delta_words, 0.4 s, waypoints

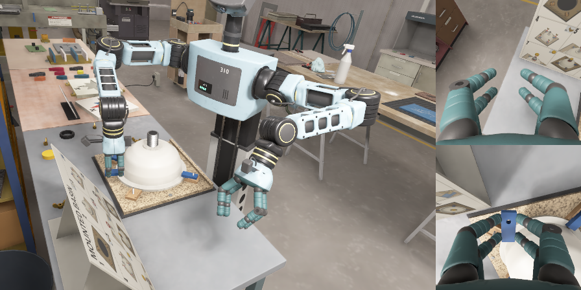R -259 614 821, 0 100 -3, -33 2 94, 18, tips 19 -16 130, 19 18 130, -19 17 130, -19 -18 130. L 101 481 518, -36 79 -50, -81 0 59, 38, tips 18 27 131, 19 -27 131, -19 -27 131, -19 27 130. Base. Camera 712, 7 50 86, 99 -13 0

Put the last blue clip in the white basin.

R right 52 down 11 near 6 tipaway 1 ccw 40 tipleft 1 close 15t500515494i500477489m500475488r500523490 L right 0 tipaway 0 close 1t501500500i500499500m500500500r500501500 B500500500
